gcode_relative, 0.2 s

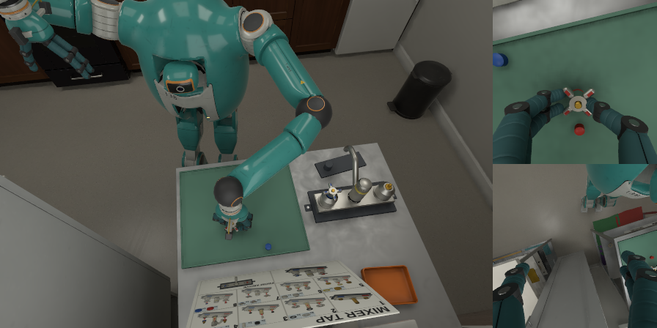R 289 -247 389, 0 0 -100, 0 100 0, 126, tips 0 -75 146, 12 74 147, -12 74 147. L 528 222 39, 0 0 -100, 1 -100 0, 28, tips 0 23 145, 12 -22 146, -12 -23 146. Base. Camera 795 306 877, -50 -7 -86, -13 99 -1

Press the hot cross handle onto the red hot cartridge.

T2 G91 G1 X-4.4 Y12.1 Z13.6 A0.1 B-0.2 C1.5 S13.0
